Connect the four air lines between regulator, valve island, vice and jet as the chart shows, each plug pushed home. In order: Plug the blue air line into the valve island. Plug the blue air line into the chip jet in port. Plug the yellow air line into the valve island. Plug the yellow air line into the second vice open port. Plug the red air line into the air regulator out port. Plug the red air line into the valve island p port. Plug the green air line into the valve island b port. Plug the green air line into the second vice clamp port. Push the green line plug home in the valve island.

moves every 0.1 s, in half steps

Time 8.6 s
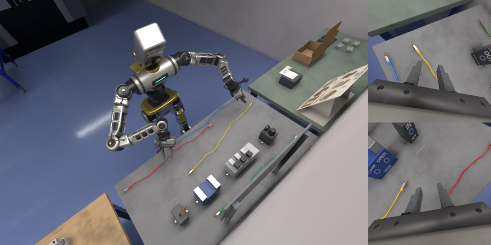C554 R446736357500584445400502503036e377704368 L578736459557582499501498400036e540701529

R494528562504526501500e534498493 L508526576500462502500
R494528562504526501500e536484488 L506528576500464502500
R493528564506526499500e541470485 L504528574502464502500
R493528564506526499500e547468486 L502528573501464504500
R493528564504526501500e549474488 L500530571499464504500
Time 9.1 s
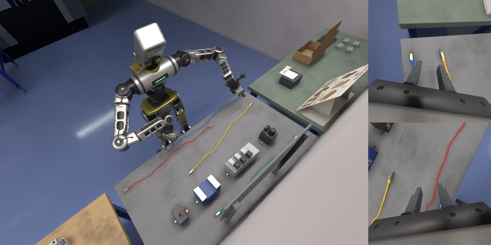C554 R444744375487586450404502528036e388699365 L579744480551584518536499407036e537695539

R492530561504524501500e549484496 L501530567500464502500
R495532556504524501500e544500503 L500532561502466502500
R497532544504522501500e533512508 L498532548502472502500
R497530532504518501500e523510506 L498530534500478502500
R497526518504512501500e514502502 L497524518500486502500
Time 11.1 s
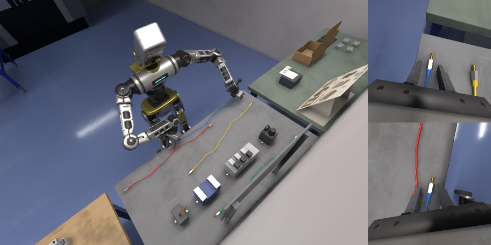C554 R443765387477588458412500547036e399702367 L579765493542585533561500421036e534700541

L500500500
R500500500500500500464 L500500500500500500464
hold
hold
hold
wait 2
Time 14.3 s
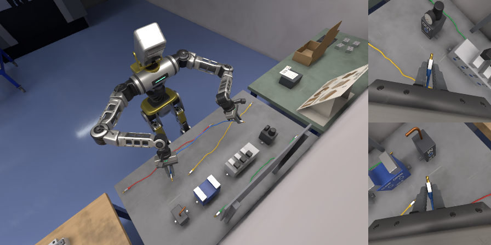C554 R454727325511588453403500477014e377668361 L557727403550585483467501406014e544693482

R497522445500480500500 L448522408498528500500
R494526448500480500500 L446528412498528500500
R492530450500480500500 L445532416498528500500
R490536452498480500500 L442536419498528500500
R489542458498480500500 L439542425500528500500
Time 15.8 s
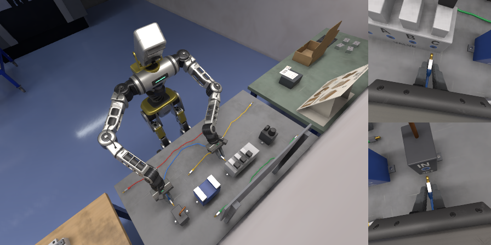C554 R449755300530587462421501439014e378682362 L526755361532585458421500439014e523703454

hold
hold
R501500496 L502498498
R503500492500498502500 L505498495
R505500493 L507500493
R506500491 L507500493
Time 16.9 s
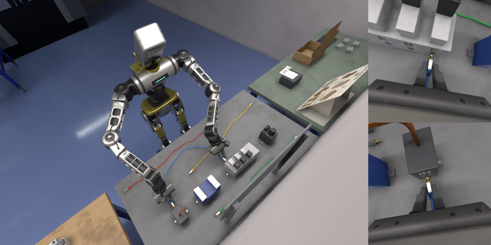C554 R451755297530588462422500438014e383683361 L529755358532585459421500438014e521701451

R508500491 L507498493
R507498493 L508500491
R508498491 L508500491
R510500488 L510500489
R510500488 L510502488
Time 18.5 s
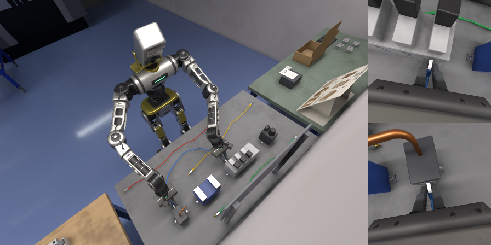C554 R454755293528589463422500438014e389685361 L531755354532586460421500438014e517699448

R502498500 L502500500
R500498502 L500500502
R499498504498500498500 L497500504
hold
hold
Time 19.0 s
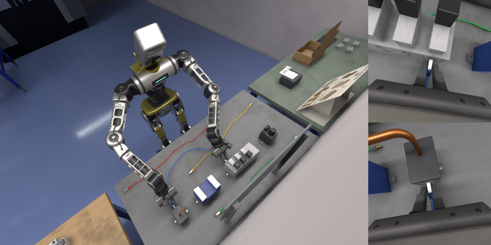C554 R454755293530588462421500438014e387684361 L531755354533585458421500439014e519700449

R500498502500500500500
hold
hold
L497500504
R500498502500500500518 L497500504502500500518
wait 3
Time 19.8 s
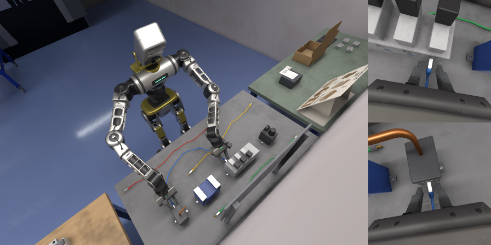C554 R454755294530588462421500438032e387684361 L531755355532585459421500439032e519700449

hold
hold
R495492505500502500500 L497492506500496500500
R490484511500506500503 L494482511500492500503
R487472516498512500500 L495472519498488500500
R488466520498516500504 L499466530500482500500
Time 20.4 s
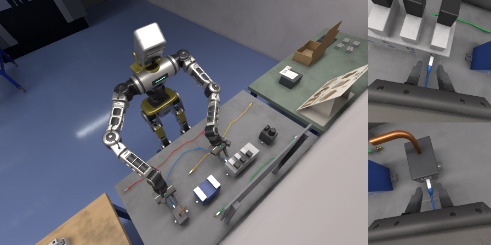C554 R452752296528587460418499442035e383681361 L530752357535585460425500434035e521700451

R496466526498520500500 L512466547500476500500
R501472531498524500500 L526472561500470498500
R511484532498524500500 L544486574500466498500
R519496532498524500500 L559498583500466500500
R525504533498524500500 L566504588502464500500
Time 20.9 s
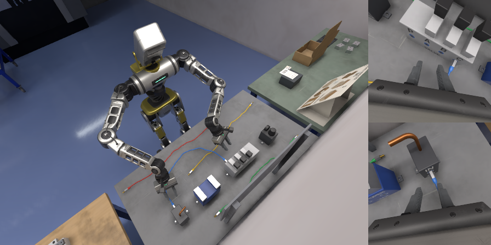C554 R453746304519586453408499461036e381678361 L539746375545584471446500416035e531700461

R525504533498524500500 L566504590502462498500
R523504534500524502500 L564504590500464498500
R523504534500524502500 L564504592500464498500
R525504535498524500500 L564504592500462498500
R525504535498524500500 L560504591500462498500
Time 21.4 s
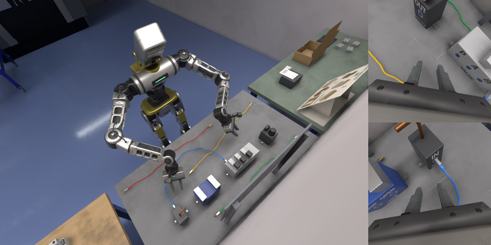C554 R460746313507585448401498483036e390679360 L557747400554584489479501402035e540701478

R522504536498524500500 L558504591502464498500
R522504538498524500500 L558504593502464500500
R522504536498524500500e544500505 L556504592500464500500e521482556
R524502536498524500500 L554504592500464498500e519476554
R522502538498524500500 L552502592500462498500
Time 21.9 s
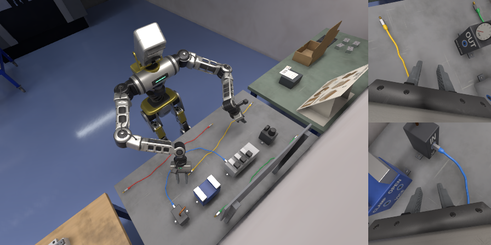C554 R467747324495584446400499507036e401679362 L573748426555583508514501401035e545698494

R522504540498524500500 L550504591500462500500
R524504540498524502500 L550504591500464498500
R524504540498524502500 L548504591500464498500
R522504540498524500500 L546504591500464500500
R521504542498524500500 L544502590502464498500
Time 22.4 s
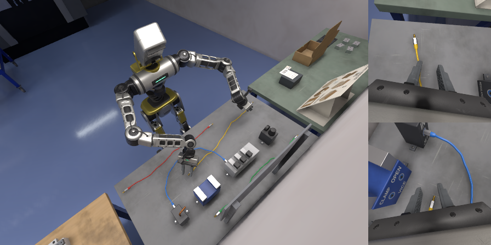C554 R473748335482583447405499530036e413682365 L586749452549583527547500412035e547696507

R522506540498524500500 L539506584502464498500
R520512536498524500500 L534512575500466500500
R513518529498520500500 L527516559500472498500
R509520520498516500500 L518518539500478498500
R504518511498510500500 L509518522500486500500
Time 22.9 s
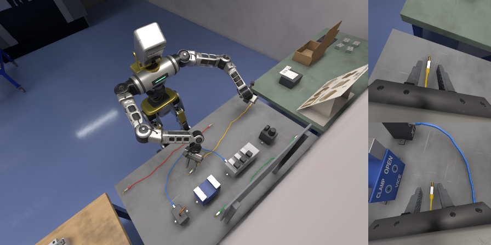C554 R477752344472582450413500549036e424686370 L595752470541582541571500429035e546695514

R501516504500506500500 L503516507500492500500
R500508500
L500502500
hold
R500500500
R500502500 L500502500
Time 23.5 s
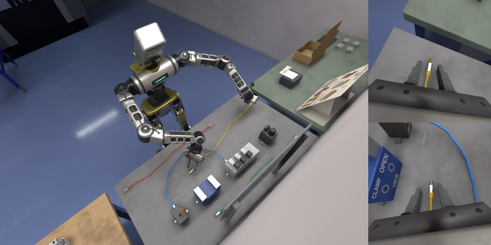C554 R478754344471582451414500551036e425688371 L595754471539582542573500432035e546696513

R500508500 L500508500
R500518498 L502518498
R500528498500502500500 L503530496500502500500
R500536498 L503536496
R500534500 L502532498
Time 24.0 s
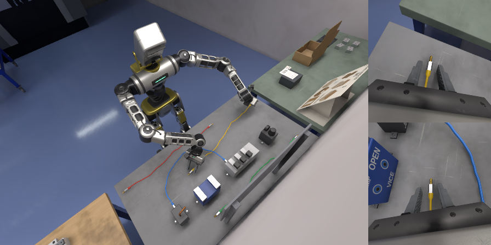C554 R478761344470582451415500552036e426691373 L596761470539582542573500431035e545699511

R500526500 L500526498
R500518500 L498518498
R500512500 L500512500
hold
hold
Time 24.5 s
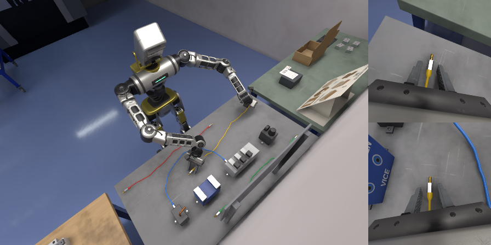C554 R478765344470582451415500552036e427693374 L596765470539582542573500431035e545700510

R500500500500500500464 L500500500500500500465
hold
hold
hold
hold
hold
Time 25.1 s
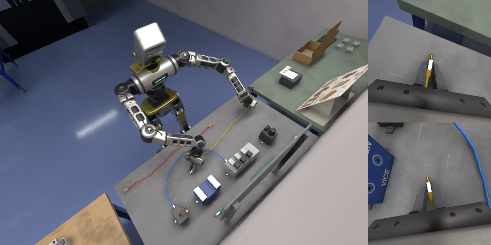C554 R478765344470582451415500552014e427693374 L596765470539582542573500431014e545700510

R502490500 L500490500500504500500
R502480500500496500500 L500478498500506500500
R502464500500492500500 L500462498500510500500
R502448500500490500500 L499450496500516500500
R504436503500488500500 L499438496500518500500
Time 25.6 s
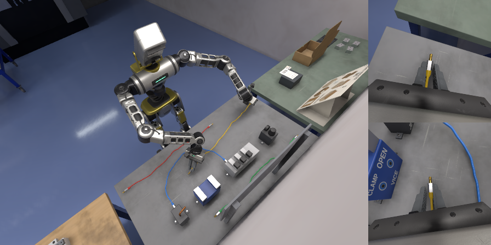C554 R478755344474582449411500546016e425689372 L596755470544582538565500424016e546697514

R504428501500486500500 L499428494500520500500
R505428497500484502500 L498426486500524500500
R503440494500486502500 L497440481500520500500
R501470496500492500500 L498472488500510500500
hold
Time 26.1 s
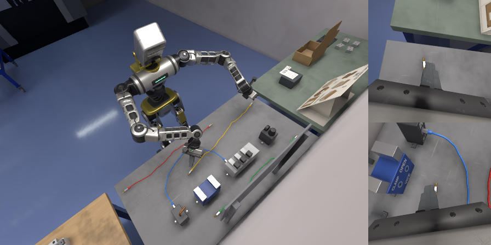C554 R479741344479582446407500536000e420680368 L595741466549582530553500415000e547691518

hold
R500504500500500500536 L500504502500498500536
R498508502500502500500 L500508502500494500500
R496514501500504500500 L503514507500486500500
R494522501500506500500 L503522509500480500500
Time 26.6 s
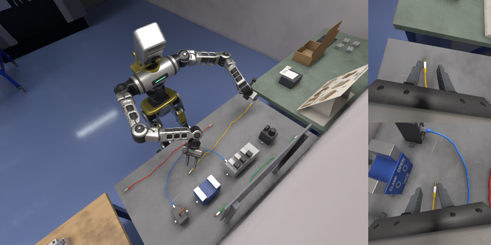C554 R478743344478582447407500538036e420681368 L596744467547582534559500419036e547692517

R493530503500508500500 L503530509500478500500
R493536503500508500500 L503536509500476500500
R496536501500506500500 L501536508500478500500
R496532501500506500500 L499532506500484500500
R498524502 L499524504500490500500
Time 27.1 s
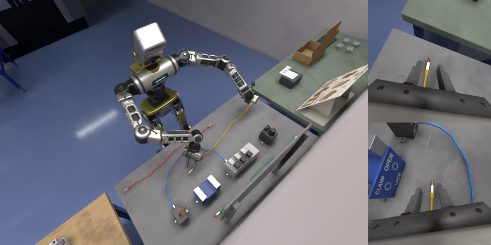C554 R477752344475582448410500544036e422686369 L596753469539582542573500432036e546696512

R500516502 L500516502500494500500
R500508500 L500508500
hold
hold
R500508500 L500508500
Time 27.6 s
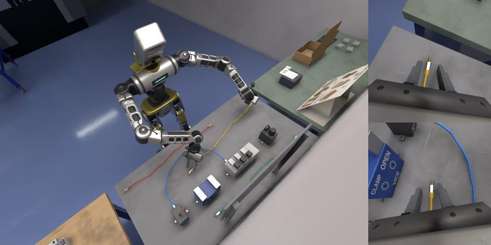C554 R477754344475582448410500544036e422687370 L596755469539582543574500433036e546697511

R500518500500502500500 L502518500
R500530500 L502530500
R500536498500502500500 L500534500500502500500
R498534498500502500500 L500532500
R500526500 L500526502
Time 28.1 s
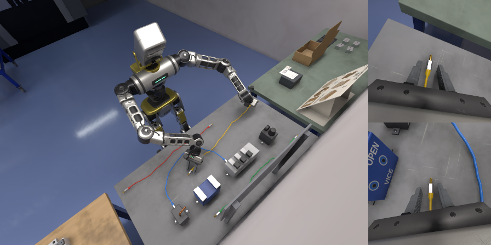C554 R477762344474582449411500546036e424692372 L596763470539582542574500432036e545700510

R500518502 L500520500
R500510500 L500512500
R500506500
R500502500
hold
R500500500500500500464 L500500498500500500464
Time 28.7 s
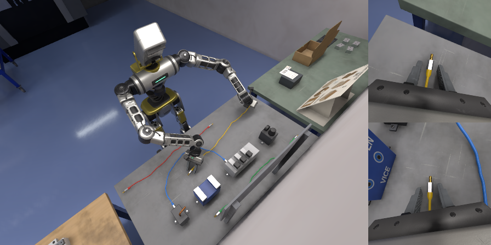C554 R477765344474582449411500545036e424693373 L596765470539582542574500432036e545701509

R500500500
hold
hold
hold
hold
R500492500 L500490500500502500500
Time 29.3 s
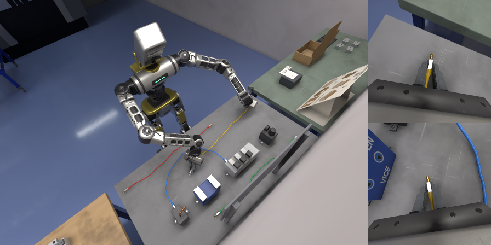C554 R477765344474582449411500545014e424693373 L596765470539582542574500432014e545701509

R500480500500496500500 L500478500500506500500
R502462500500492500500 L500462498500510500500
R502448502500490500500 L500450498500514500500
R504436503500488500500 L501438496500520502500
R504428501500486500500 L499428494500522502500
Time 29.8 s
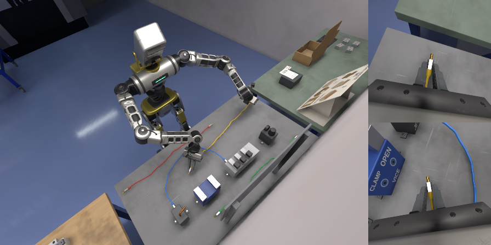C554 R477753345478582447408500538014e421687369 L596753469543582537565500424014e546696515

R505426497500486500500 L496426485500524500500
R505428493500484500500 L494430475500526500500
R506434487500482500500 L491434458500526500500
R505442481500482502500 L486440441500528500500
R506450475500480502500 L480450428502532500500
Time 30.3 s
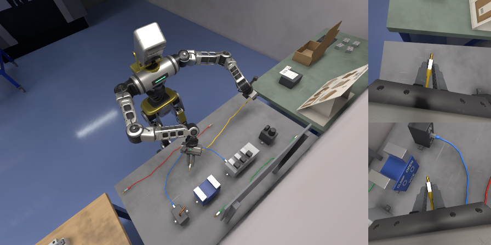C554 R479734342487582444403500523014e416676365 L594734459551582525544500410014e547690515

R507458471500478500500 L477460419500534500500
R507468473500478498500 L471468416500534500500
R506476477500478500500 L467476416500534500500
R506480479500478500500 L467482417500536500500
R504486478500478500500 L465488419498536500500
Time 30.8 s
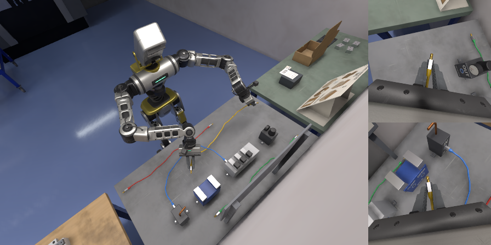C554 R481726335499582443400500502014e410672363 L586726436556582507512501401014e548690504

R504494478500478500500 L463492419498534500500
R501500480500478500500 L459498418500534500500
R501504484500478500500 L457504420500534500500e497498459
R500510486500478498500 L456510422498536500500
R500516488500476498500e474500496 L454516423498536500500
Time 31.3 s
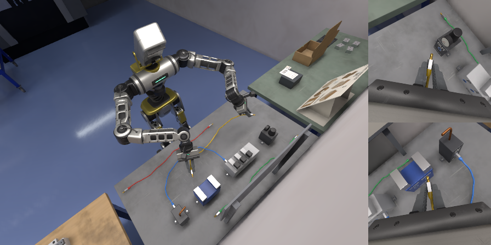C554 R481726330511582444402500481014e403672362 L574726414556582488479500402014e547691492

R500520488500476500500 L452522423500534500500
R498524488500478500500 L448528424500534500500
R497532491500478500500 L447532428500536500500
R495540493500478500500 L445538430500536500500
R495544493500478500500 L444542432498534500500
